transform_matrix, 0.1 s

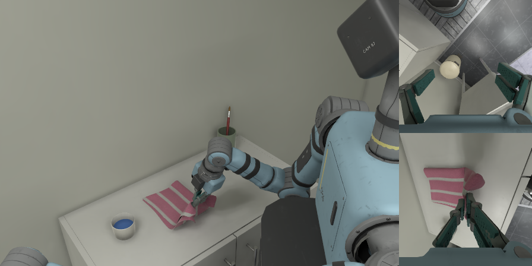R 376 -329 100, 29 -23 -93, -68 63 -37, 3. L 552 212 191, 0 0 -100, 0 100 0, 120. Camera 246 520 871, 12 -84 -53, -99 -13 -2
right matrix: -0.672 -0.681 0.293 0.376 -0.740 0.633 -0.227 -0.329 -0.031 -0.369 -0.929 0.100; gripper: 0.003
left matrix: -1.000 0.000 0.000 0.552 0.000 1.000 0.000 0.212 0.000 0.000 -1.000 0.191; gripper: 0.120

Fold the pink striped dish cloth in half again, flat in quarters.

right matrix: -0.673 -0.699 0.241 0.408 -0.739 0.647 -0.186 -0.358 -0.026 -0.303 -0.953 0.111; gripper: 0.005
